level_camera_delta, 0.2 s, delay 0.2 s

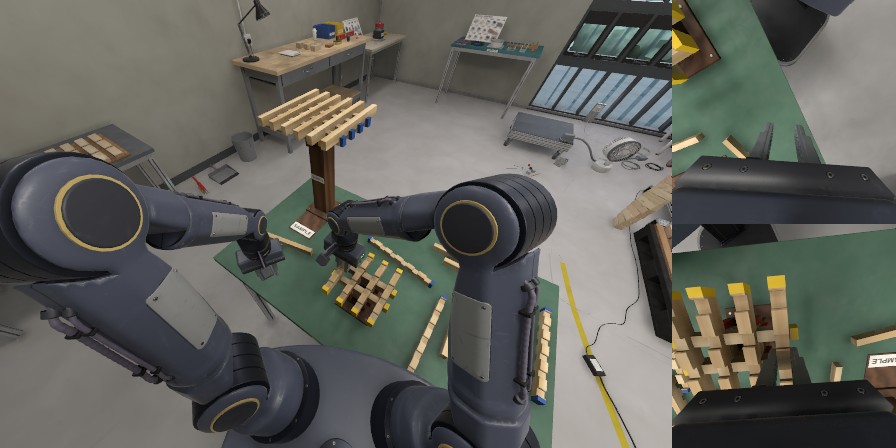R 23 613 354, 0 100 0, -82 0 57, 17. L -195 593 317, 0 100 0, -91 0 -41, 30. Base. Camera 771, 0 76 65, 100 0 0

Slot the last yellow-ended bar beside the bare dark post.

R501517500500500501513 L500500500
